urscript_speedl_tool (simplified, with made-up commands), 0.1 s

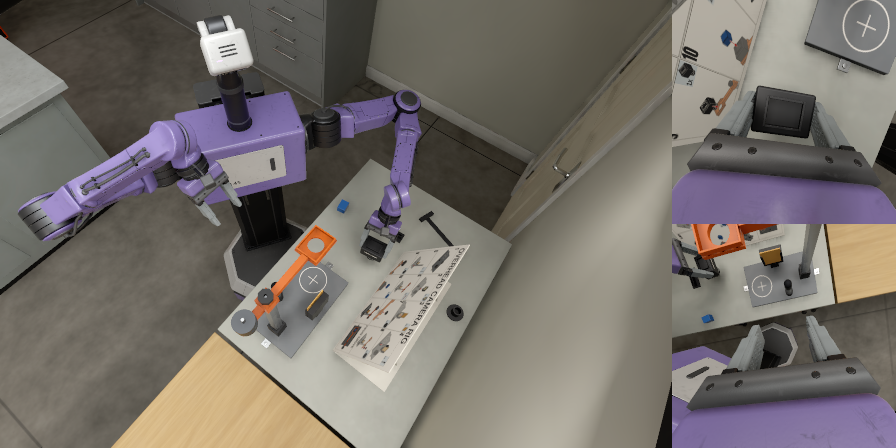R -230 782 451, 36 89 -28, -62 0 -79, 60. L 186 1083 499, -21 89 -41, -88 0 47, 76. Base. Camera 1166, 5 88 47, 100 -5 0

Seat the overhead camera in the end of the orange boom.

right: speedl(in_tool([0.000, 0.000, 0.000, 0.00, 0.00, 0.00]), a=5)
right: rq_move(91)
left: speedl(in_tool([0.132, 0.032, -0.197, 0.14, -0.01, -0.23]), a=5)
left: rq_move(78)
set_base([0.000, 0.000, 0.00])
